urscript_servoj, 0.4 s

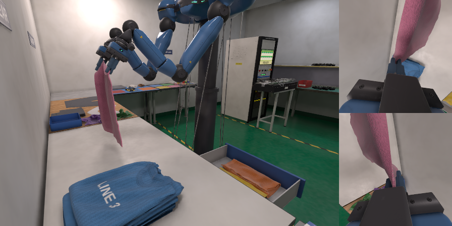R joints -4 22 121 -5 -111 -85, 589 -204 1231, 53 -5 -85, 84 -8 53, 8. L joints -24 29 109 -10 -107 -77, 609 18 1232, 53 -5 -85, -84 8 -53, 4. Torso joints 845. Base. Camera 898 840 1278, -59 -75 -29, -78 62 -1
servoj([-0.0613, 0.3900, 2.1117, -0.0927, -1.9438, -1.4759]) # right
rq_move(234) # right
servoj([-0.4244, 0.5097, 1.8968, -0.1775, -1.8624, -1.3388]) # left
rq_move(244) # left
set_torso([0.845])
set_base([0.000, 0.000, 0.0000])

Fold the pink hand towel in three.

servoj([-0.0565, 0.3864, 2.1153, -0.0828, -1.9409, -1.4764]) # right
rq_move(240) # right
servoj([-0.4247, 0.5071, 1.8973, -0.1822, -1.8614, -1.3409]) # left
rq_move(255) # left
set_base([0.000, 0.000, 0.0002])
